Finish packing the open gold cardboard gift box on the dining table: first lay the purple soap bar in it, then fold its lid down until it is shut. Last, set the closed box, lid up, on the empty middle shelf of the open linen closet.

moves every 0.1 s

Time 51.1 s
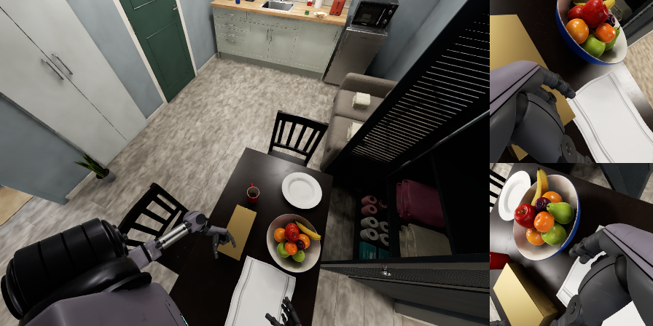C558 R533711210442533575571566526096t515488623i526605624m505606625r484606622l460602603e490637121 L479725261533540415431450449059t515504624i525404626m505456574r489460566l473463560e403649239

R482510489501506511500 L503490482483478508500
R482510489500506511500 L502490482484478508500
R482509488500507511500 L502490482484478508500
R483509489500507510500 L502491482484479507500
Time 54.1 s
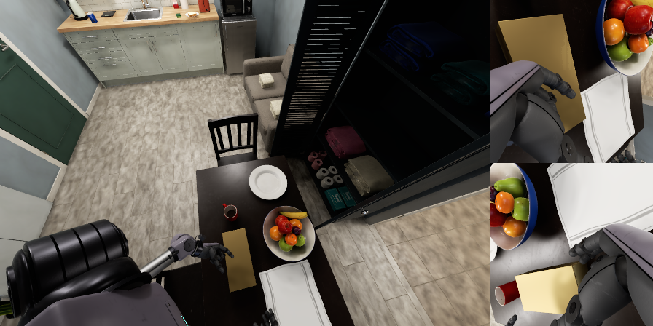C558 R520717201449516584553583516096t515488623i526605624m505606625r484606622l460602603e486632117 L481717248573516434474417451059t515504624i525404626m505456574r489460566l473463560e397639216

B504556422
B504555423
B504552427
B503546435
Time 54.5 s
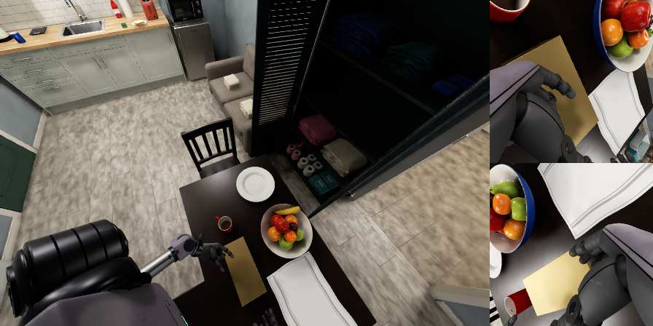C558 R520717202449516584553583516096t515488623i526605624m505606625r484606622l460602603e486632117 L481717248573517434474417451059t515504624i525404626m505456574r489460566l473463560e397639216

L503500499499500500500 B503543439
B502539445
B501534453
B501527462
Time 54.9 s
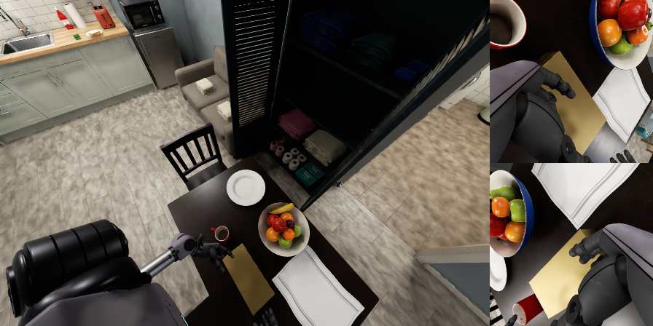C558 R520717202449516584553583516096t515488623i526605624m505606625r484606622l460602603e486632117 L481717248573516434474417451059t515504624i525404626m505456574r489460566l473463560e397639216

B501521470
B501515479
B500509488
hold
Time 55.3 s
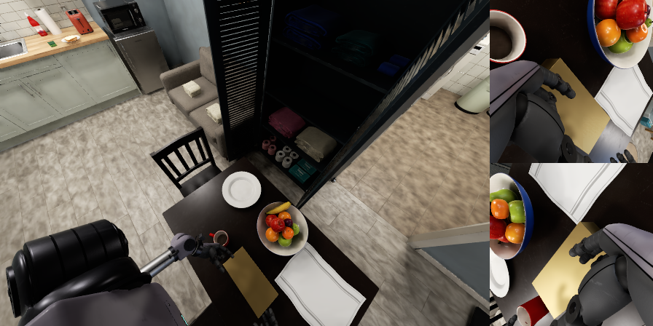C558 R520717202449516584553583516096t515488623i526605624m505606625r484606622l460602603e486632117 L482717248573516434474417451059t515504624i525404626m505456574r489460566l473463560e397639216

hold
hold
hold
hold
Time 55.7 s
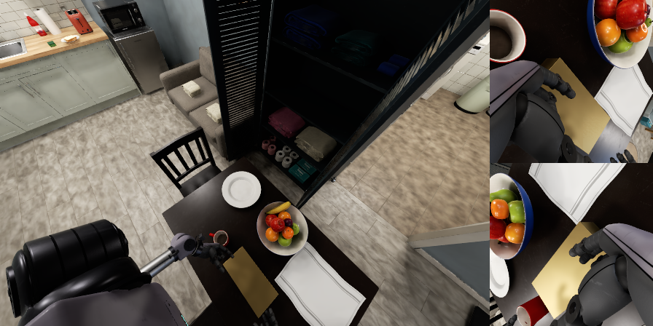C558 R520717201449516584553583516096t515488623i526605624m505606625r484606622l460602603e486632117 L482717248573516434474417451059t515504624i525404626m505456574r489460566l473463560e397639216

hold
Lt502499501i500498499m500500501
Lt527483501i501492498m500500512r500501504
Lt552455491i503471487m500480541r500498524l500500511
Lt554429471i504461477m500430548r498463551l498485535
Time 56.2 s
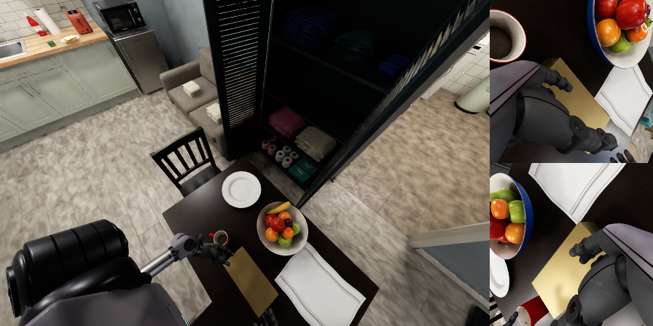C558 R520717201449516584553583516096t515488623i526605624m505606625r484606622l460602603e486632117 L482717248573516434474417451046t556477622i527384619m505449604r489461582l473463566e397639216

Lt524418455i504465474m500398517r493410537l489444541
Lt492434459m500417490r492406509l483420515
Li501492492r494438484
Lm500488490l493470485
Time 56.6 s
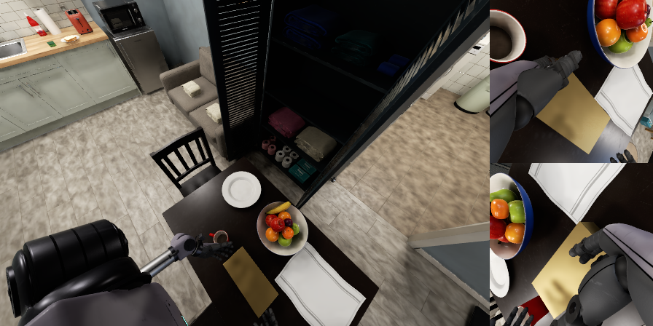C558 R520717201449516584553583516096t515488623i526605624m505606625r484606622l460602603e486632117 L482717248573516434474417451030t563400576i530357597m505353608r481364605l457385592e397639216

Lt492495498m500493493r499491492l498492493
Rt502501500i500501499 Lt494497499r499493494l499495495
Rt527518502i501506497m500506499r500502499 Lr499495495l499496496
Rt554548492i502523488m500519496r499511496l499503498 Lm500499499
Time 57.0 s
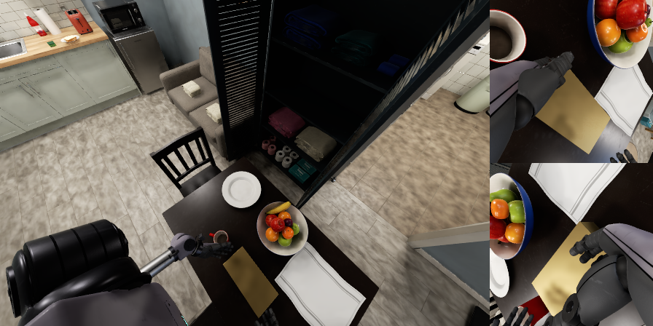C558 R520717201449516584553583516096t532497625i526609623m505610625r484608621l460602603e486632117 L482717248573516434474417451029t556396575i530357597m505347602r480356599l456378586e397639216

Rt556576473i503530481m500534487r497525488l498508494
Rt524588456i503526480m500534484r497526486l497515488 Lr500501500
Rt489572459m500522486r498520487l496517485 Lr500501500
Rm500510491r499510492l497512489 Lr500496495
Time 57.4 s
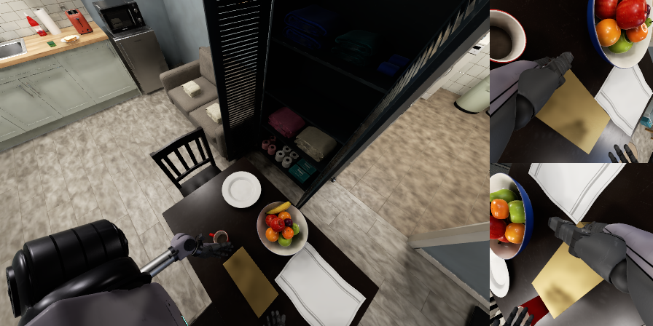C558 R520717201449516584553583516034t569594579i530639602m505647608r481637606l457617592e486632117 L482717248573516434474417451029t555396574i530357597m505347602r481361604l456378585e397639216

Ri501505494m500507493r499509492
Rt491505498m500505494r499507493l499503497
R500502500m500503497l500500499 L500502499
R498507501r500503496 L500507498
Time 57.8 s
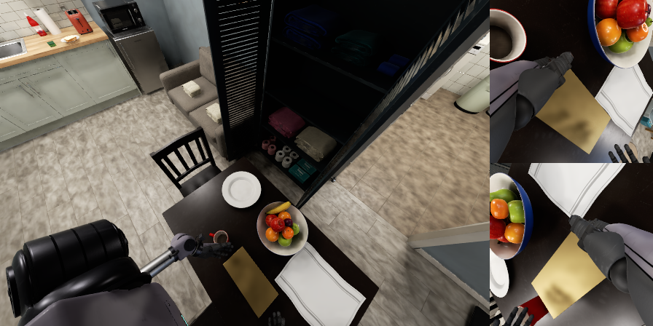C558 R520717201449516584553583516030t556603575i530643597m505653602r480644599l456619589e486632118 L482718248573516434474417451029t555396574i530357597m505347602r480358601l456378585e398639216

R497514503500499500500r500502497 L500514497500499500500
R497523504r500502498l499504495 L500522496r500501500
R497528503500499500500 L500528496501499500500r500497496
R498530502 L501530497
